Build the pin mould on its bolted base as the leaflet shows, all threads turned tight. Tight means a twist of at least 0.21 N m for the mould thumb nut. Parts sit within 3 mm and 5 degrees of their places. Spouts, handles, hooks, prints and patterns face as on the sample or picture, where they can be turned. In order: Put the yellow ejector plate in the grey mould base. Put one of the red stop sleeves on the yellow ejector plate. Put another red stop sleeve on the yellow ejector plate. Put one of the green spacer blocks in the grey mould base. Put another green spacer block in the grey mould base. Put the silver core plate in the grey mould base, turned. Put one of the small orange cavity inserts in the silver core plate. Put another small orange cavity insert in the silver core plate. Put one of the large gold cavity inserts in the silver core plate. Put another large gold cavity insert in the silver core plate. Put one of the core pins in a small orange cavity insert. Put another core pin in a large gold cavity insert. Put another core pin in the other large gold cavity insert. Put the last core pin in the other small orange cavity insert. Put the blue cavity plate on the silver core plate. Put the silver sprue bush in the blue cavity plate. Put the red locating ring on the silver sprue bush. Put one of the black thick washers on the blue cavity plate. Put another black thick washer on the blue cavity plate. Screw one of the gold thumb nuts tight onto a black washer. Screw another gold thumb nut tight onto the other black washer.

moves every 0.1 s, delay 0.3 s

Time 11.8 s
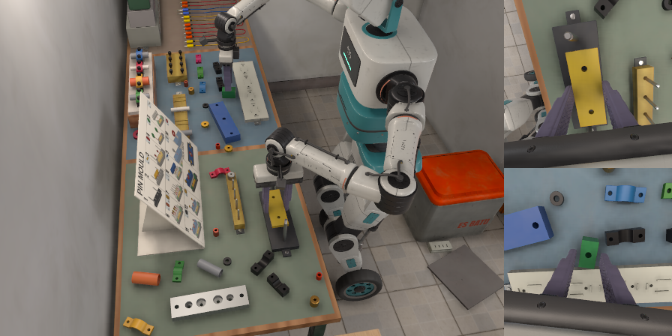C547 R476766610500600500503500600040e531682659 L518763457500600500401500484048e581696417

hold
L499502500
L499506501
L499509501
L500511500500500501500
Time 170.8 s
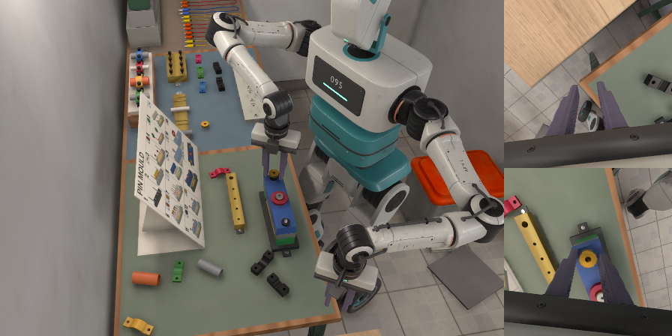C547 R515749478500600500598500479036e478667541 L551758379500600500406500535032e624695398

R500500500500447500500
R500500500500446500500
R500500500500446500500
R500500500500447500500
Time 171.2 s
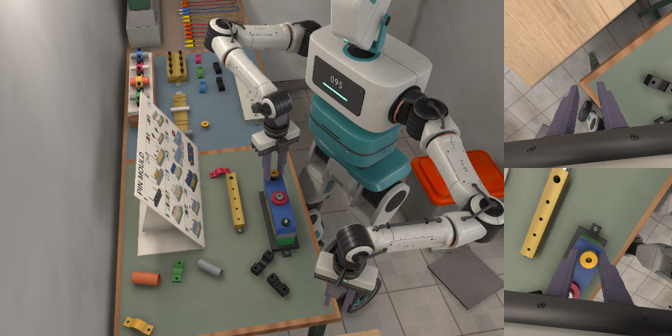C547 R515749478500600500582500557036e476671541 L551758379500600500406500535032e624695398

R500500500500447500500
R500501500500447500500e499504500
R500500500500447500500
R500500500500446501500
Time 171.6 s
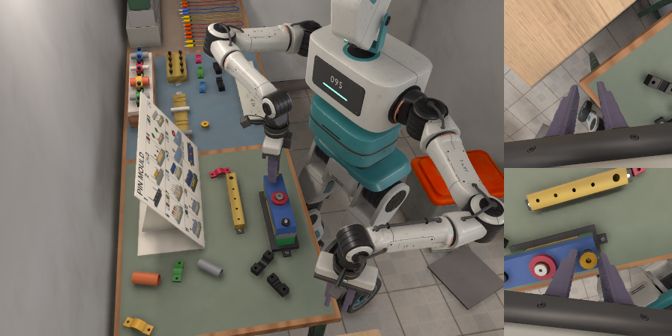C547 R515749478500600500513500599036e475675541 L551758379500600500406500535032e624695398

R500500500500446501500
R500500500500447500500
R500500500500447500500
R500500500500447500500
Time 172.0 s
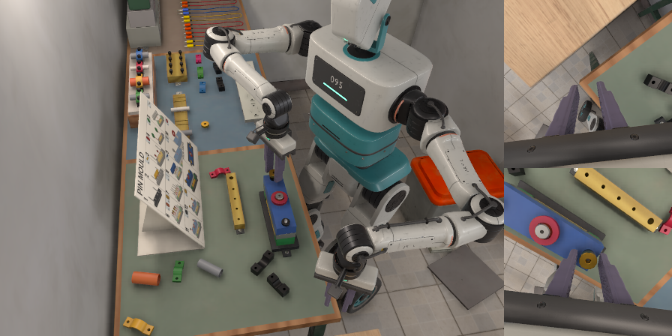C547 R515749478500600500436500577036e475677541 L551758379500600500406500535032e624695398

R500500500500452501500e500502499
R500500500500471501500
hold
hold
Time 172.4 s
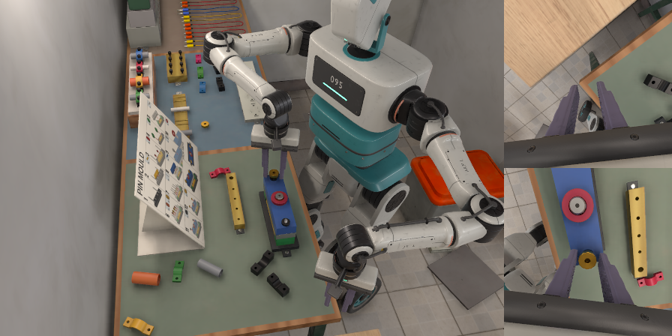C547 R515749478500600500400500506036e474681541 L551758379500600500406500535032e624695398

R500500500500500500464
hold
hold
hold
hold
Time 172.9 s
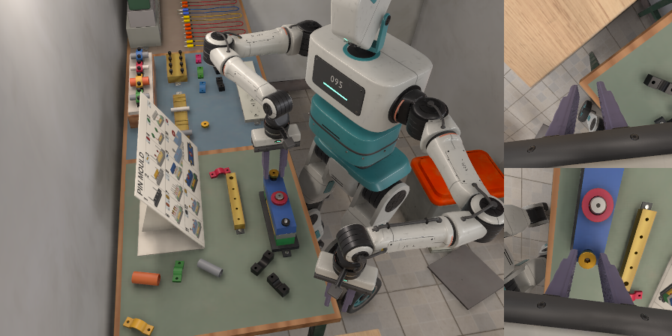C547 R515749478500600500402500480036e474680541 L551758379500600500406500535032e624695398

hold
R499500499500506500500
R499500499500525500500
R499500499500544500500
R499500499500553500500
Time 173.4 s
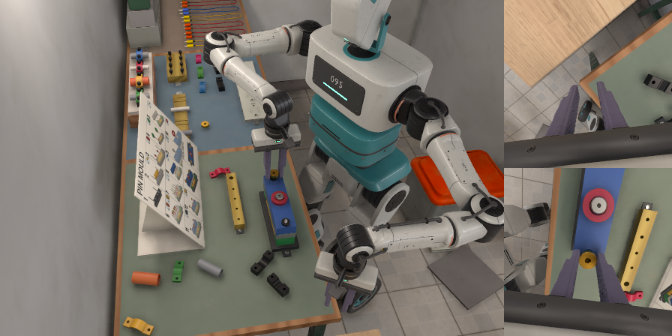C547 R516749478500600500402500480028e474680541 L551758379500600500406500535032e624695398

R499500499500554500500e501492501
R499500499500554500500
R499500499500554500500
R500500499500554500500
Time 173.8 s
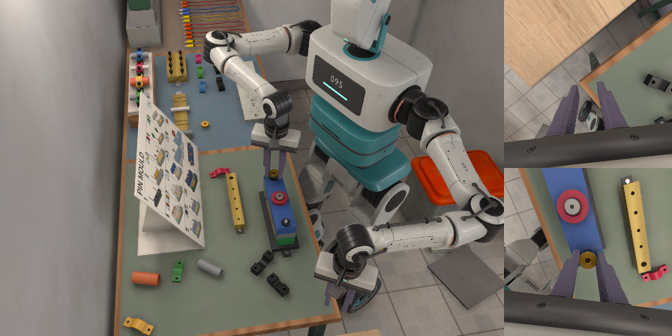C547 R515749478500600500407500536028e474679541 L551758379500600500406500535032e624695398

R500500499500554500500
R500500499500554500500e502491500
R500500499500554500500
R500500499500554500500
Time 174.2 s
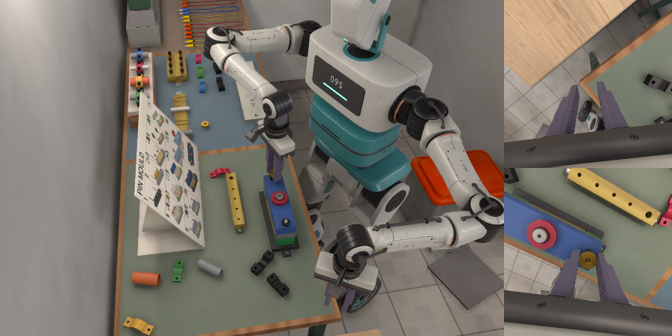C547 R515749478500600500462500593028e475677541 L551758379500600500406500535032e624695398

R500500499500554500500
R500500499500554500500
R500500498500554500500e503489500
R499500498500554500500
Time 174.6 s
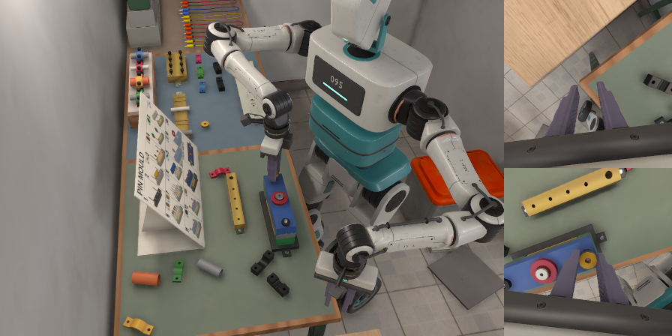C547 R515749478500600500542500591028e475673541 L551758379500600500406500535032e624695398

R499500498500554500500
R499500498500555500500
R499500498499555500500
R499500498499554500500e505487500
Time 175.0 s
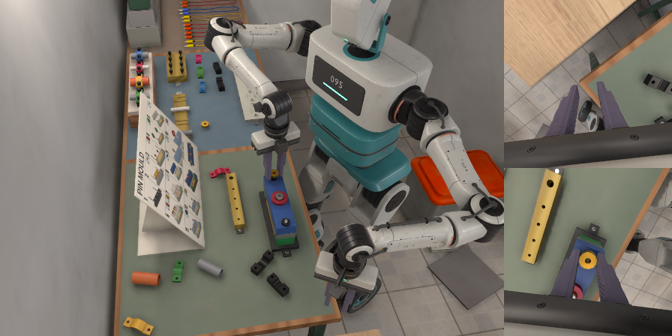C547 R515749478500600500598500521028e477669541 L551758379500600500406500535032e624695398

R499500498500554500500
R499500498500554501500
R499500498500554501500
R499500498500554501500
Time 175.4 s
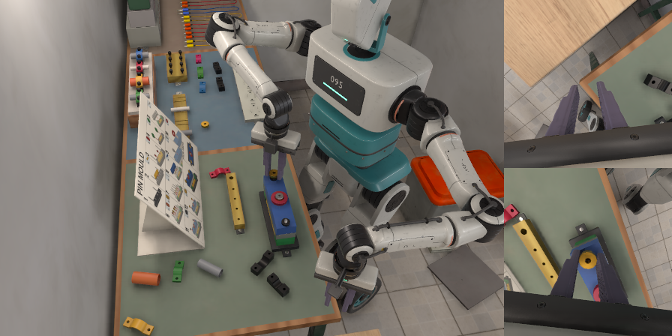C547 R516749478500600500587500452028e478665541 L551758379500600500406500535032e624695398

R499500499500554501500
R498500499500554501500
R498500499500554500500
R499500499500554500500e511483498
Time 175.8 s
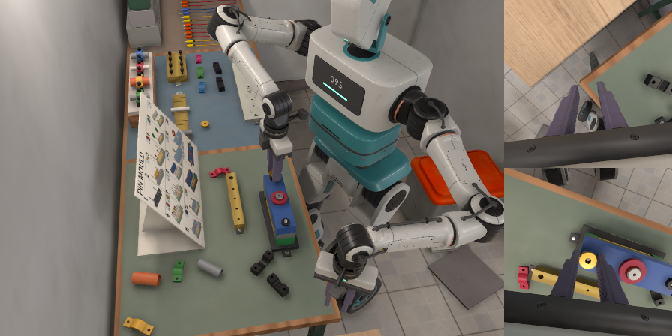C547 R516749478500600500524500403028e480660541 L551758379500600500406500535032e624695398

R499500499500549501500
R499500499500530501500
hold
hold
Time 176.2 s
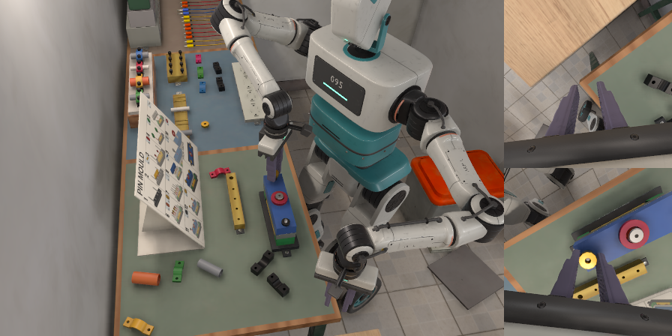C547 R516749478501600500446500416028e484654540 L551758379500600500406500535032e624695398

R499500499500500500510
R499500499500500500508
hold
hold
hold
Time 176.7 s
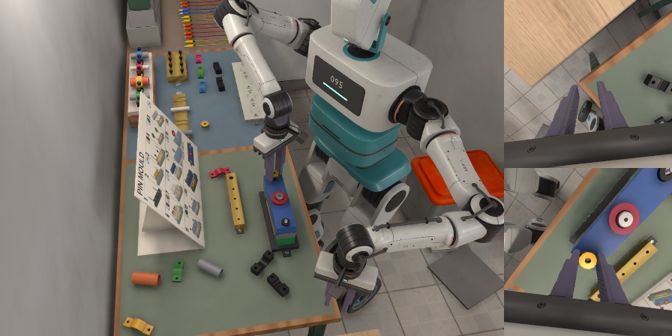C547 R516749478500600500426500433028e486652540 L551758379500600500406500535032e624695398

R500500501500486500500
R500500500500465500500
R500500500500453500500
R500500500500450500500
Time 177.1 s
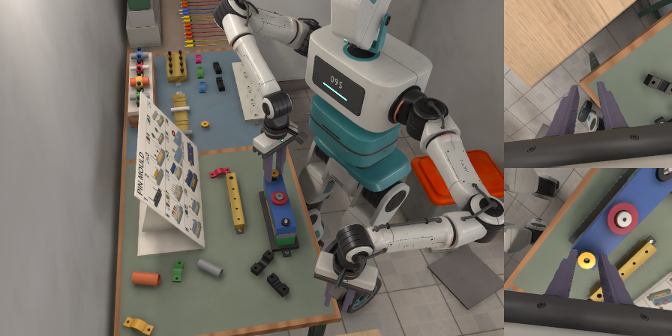C547 R515749478500600500426500433036e486652540 L551758379500600500406500535032e624695398

R500500500500449500500
R500500500500449500500
R500500500500449500500
R500501500500449500500
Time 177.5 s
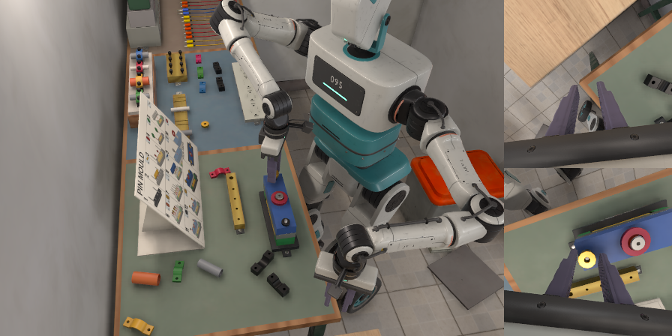C547 R515749478500600500480500402036e482657540 L551758379500600500406500535032e624695398

R500500500500449500500
R500500500500449500500
R500500500500449500500e497506501
R500500500499449500500
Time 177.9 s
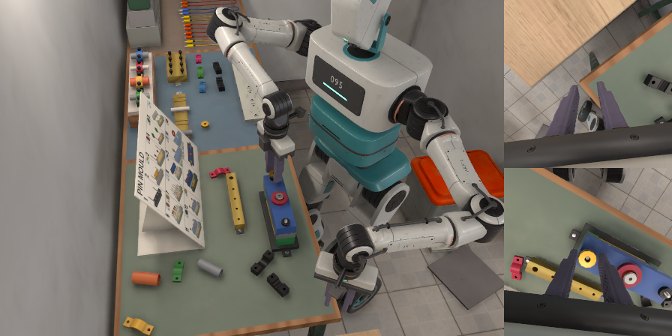C547 R515749478500600500556500417036e479663541 L551758379500600500406500535032e624695398

R500500500500449500500
R500500500500449500500
R500500500500449500500
R500500500500449500500
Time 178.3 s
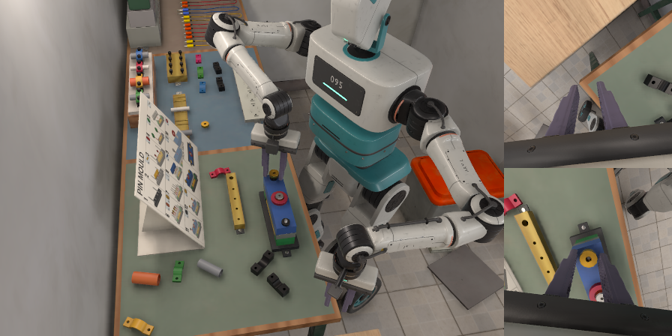C547 R515749478500600500598500481036e477667541 L551758379500600500406500535032e624695398

R500501500500449500500
R500500500500449500500e498505501
R501500500500449500500
R500500500500449500500
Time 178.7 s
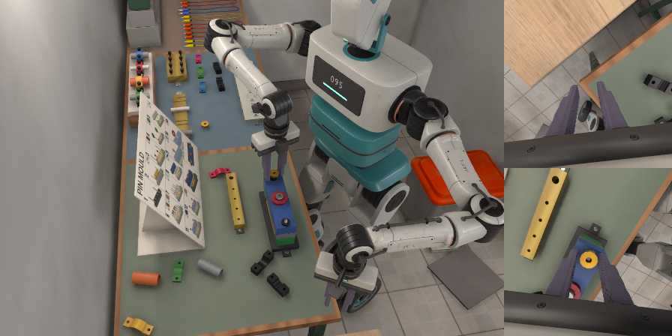C547 R515749478500600500583500556036e476672541 L551758379500600500406500535032e624695398

R500500500500449500500
R500500500500450500500
R500500500500450500500
R500500500500449500500e500503499
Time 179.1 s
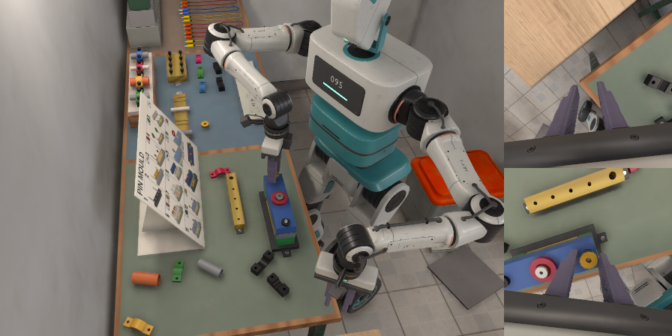C547 R515749478500600500519500598036e475675541 L551758379500600500406500535032e624695398

R499500500500462501500
R500500500500484501500
R501500500500497500500
R500500500500500500464
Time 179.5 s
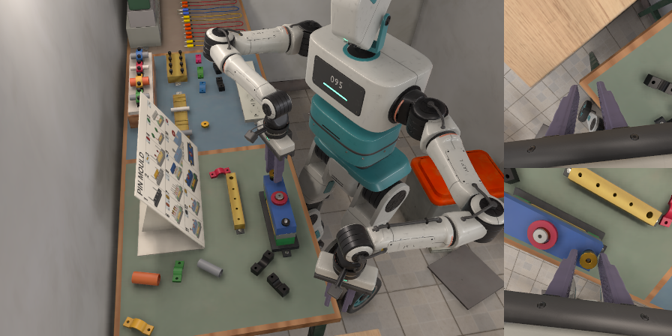C547 R515749478500600500445500583036e475677541 L551758379500600500406500535032e624695398

hold
hold
hold
hold
hold
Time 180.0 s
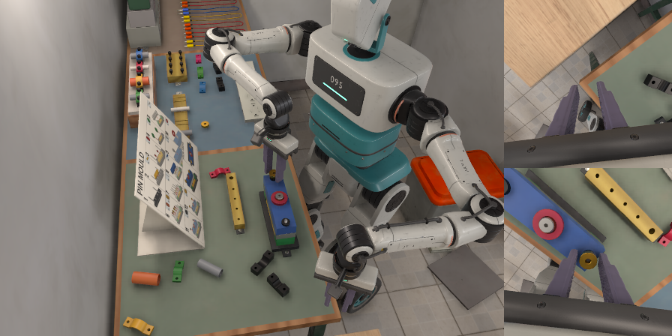C547 R515749478500600500433500574036e475677541 L551758379500600500406500535032e624695398

hold
R500500500500513499500
R500500500500534499500
R500500500500546500500
R501500500500549500500
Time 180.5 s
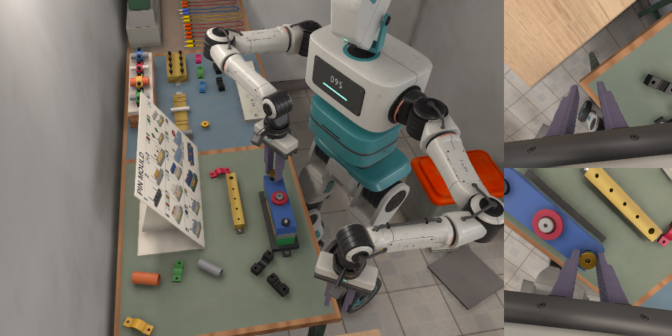C547 R515749478500600500433500574028e475677541 L551758379500600500406500535032e624695398

R501500499500550500500
R501500499500550500500e502491500
R501500499500550500500
R501500498500550500500
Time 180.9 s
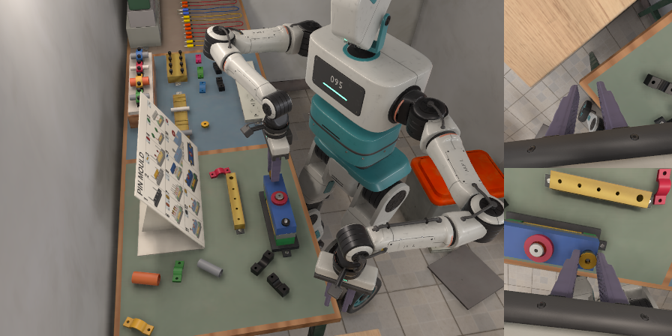C547 R515749478500600500489500599028e475676541 L551758379500600500406500535032e624695398

R500500498500549500500
R500500498499549500500
R500500498499550500500e503491500
R500500497499550500500
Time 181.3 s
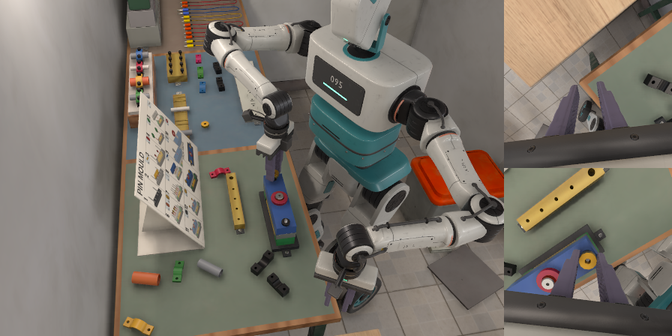C547 R515749478500600500561500579028e476673541 L551758379500600500406500535032e624695398

R500500497499550500500
R499500497499550500500
R499500497499550500500
R499500497499550500500e505488499
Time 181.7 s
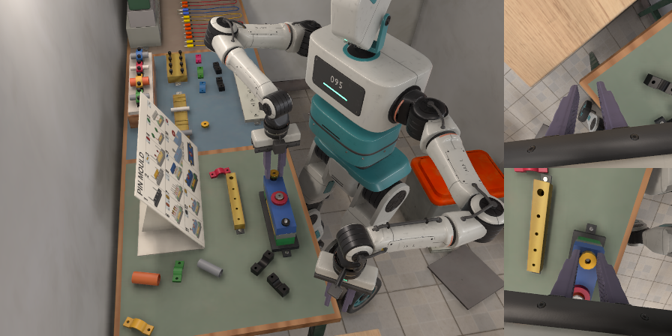C547 R515749478500600500599500515028e477669541 L551758379500600500406500535032e624695398

R498500497500550500500
R498500497500549501500
R498500498499536501500
R498500498499517501500
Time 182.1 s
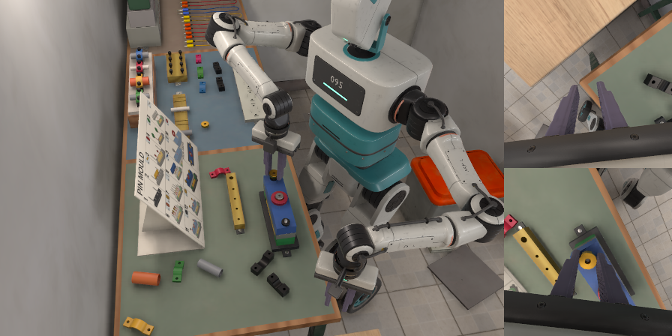C547 R516749478500600500581500442028e478665541 L551758379500600500406500535032e624695398

hold
hold
R499500499500501500510
R499500499500501500508
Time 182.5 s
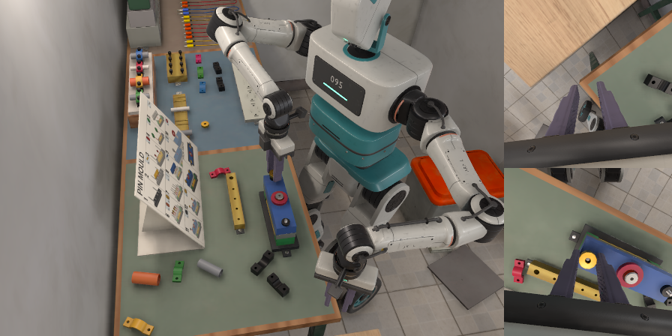C547 R516749478500600500542500409029e479662541 L551758379500600500406500535032e624695398

hold
R499500499
R499499500
R500494500
R500488501500499500500
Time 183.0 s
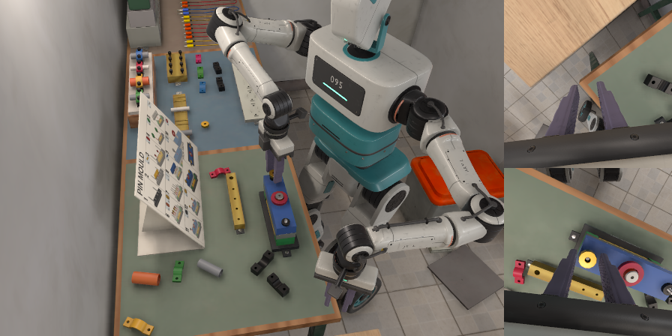C547 R515749478500600500542500409038e479662541 L551758379500600500406500535032e624695398

R497483505500497500500
R493483511500493500500
R485492521500490500500
R479502530500487500500
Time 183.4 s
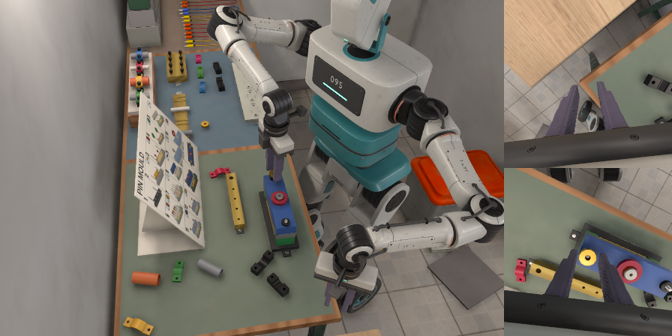C547 R515747478500600500542500409036e480661541 L551758379500600500406500535032e624695398

R474508537500485500500
R472510541500484500500e486509547
R471510543501483500500e489510550
R471510542501483500503e493512550
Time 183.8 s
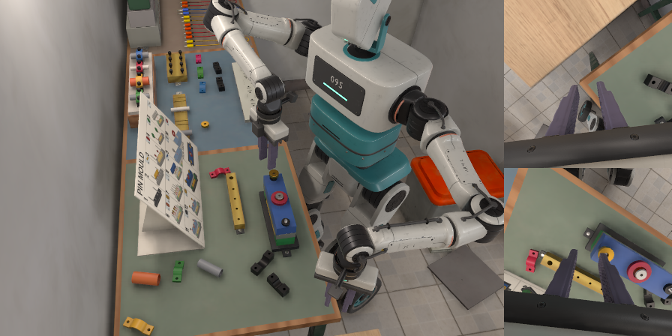C547 R509743487500600500555500416036e476661552 L551758379500600500406500535032e624695398

R471511542501483500500
R471510542501483501500
R471510542500483501500
R471510542500483500500
